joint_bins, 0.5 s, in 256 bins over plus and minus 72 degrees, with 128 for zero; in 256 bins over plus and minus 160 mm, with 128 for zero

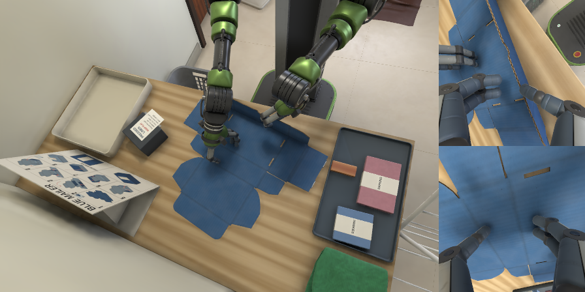R joints -19 17 60 -22 -42 -129, 598 -53 20, 2 17 -98, -96 29 3, 71, tips 0 -45 144, 12 42 145, -12 43 145. L joints -14 3 89 3 -112 -29, 454 69 75, 17 -41 -89, -74 55 -39, 26, tips 0 20 127, 12 -23 130, -12 -23 130. Torso joints 761. Base. Camera 856 230 884, -28 -33 -90, -43 88 -19

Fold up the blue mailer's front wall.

128 128 128 128 128 128 143 128 128 128 128 129 127 128 128 128 129 138 105 127 140 126 54 128 130 130 128 128 128 128 128 128 128 128 128 128
